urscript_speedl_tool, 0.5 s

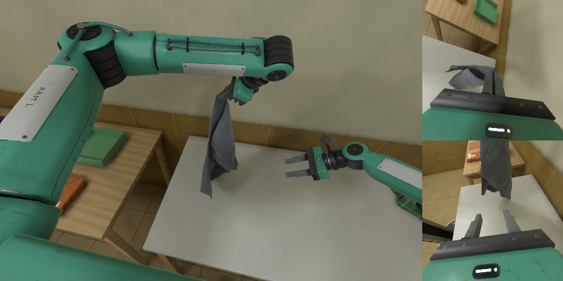R 293 576 410, -80 57 19, 21 -2 98, 50. L 38 320 505, -49 73 47, 20 -44 88, 3. Base. Head 12 46. Camera 1704, 0 72 69, 100 0 0

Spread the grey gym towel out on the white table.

speedl(in_tool([0.000, 0.003, 0.011, 0.03, 0.10, 0.03]), a=5) # right
rq_move(139) # right
speedl(in_tool([0.001, 0.002, 0.000, 0.00, 0.06, -0.01]), a=5) # left
rq_move(246) # left
set_base([0.000, 0.000, 0.000])
set_head([0.00, 0.00])
